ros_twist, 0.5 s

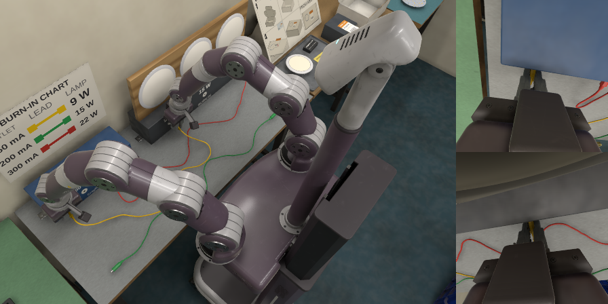R 487 -59 52, 17 0 -98, 1 -100 0, 12. L 485 407 54, 17 0 -99, 0 -100 0, 12. Base. Camera -132 469 1118, 32 -45 -84, -76 -65 6

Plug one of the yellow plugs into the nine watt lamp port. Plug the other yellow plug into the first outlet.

right_twist: {linear: {x: 0.023, y: 0.000, z: 0.001}, angular: {x: 0.00, y: 0.00, z: 0.00}}
right_gripper: {position: 0.000}
left_twist: {linear: {x: 0.022, y: 0.000, z: -0.001}, angular: {x: 0.00, y: 0.00, z: 0.00}}
left_gripper: {position: 0.000}
cmd_vel: {linear: {x: 0.000, y: 0.000}, angular: {z: 0.000}}
